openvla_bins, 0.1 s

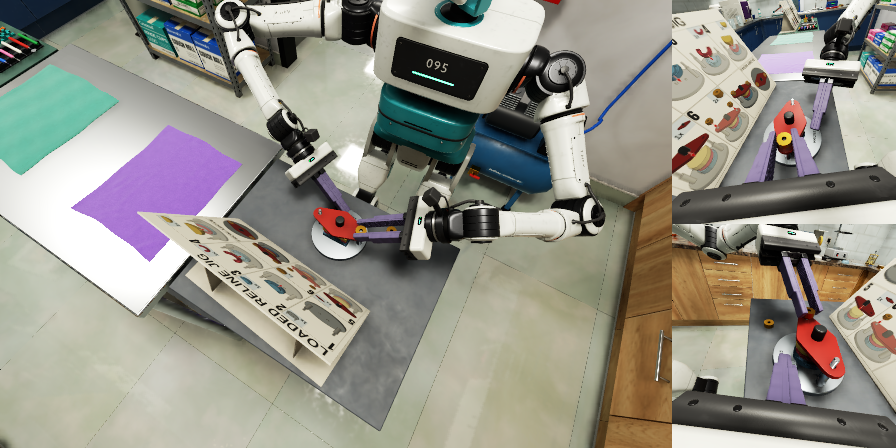R 20 -40 810, 59 78 21, -71 63 -32, 0. L 60 15 718, -79 6 61, 27 -86 43, 26. Base. Camera 736, 0 -45 -89

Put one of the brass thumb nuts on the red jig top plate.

128 128 128 128 128 128 0 128 128 128 128 128 128 71 128 128 128
